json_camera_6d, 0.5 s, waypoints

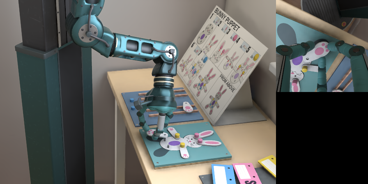R 49 118 1426, -18 83 52, -14 -55 82, 32, tips 0 -26 152, 19 11 151, -21 12 152. Base. Camera 831, 3 -87 -48
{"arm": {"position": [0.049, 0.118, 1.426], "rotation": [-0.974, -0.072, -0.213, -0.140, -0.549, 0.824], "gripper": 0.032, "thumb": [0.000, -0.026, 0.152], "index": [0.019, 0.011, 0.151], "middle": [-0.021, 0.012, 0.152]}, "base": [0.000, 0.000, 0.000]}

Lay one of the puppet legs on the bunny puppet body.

{"arm": {"position": [0.050, 0.127, 1.431], "rotation": [-0.975, -0.077, -0.211, -0.136, -0.546, 0.827], "gripper": 0.017, "thumb": [0.000, -0.023, 0.151], "index": [0.019, 0.010, 0.151], "middle": [-0.019, 0.009, 0.152]}, "base": [0.000, 0.000, 0.000]}
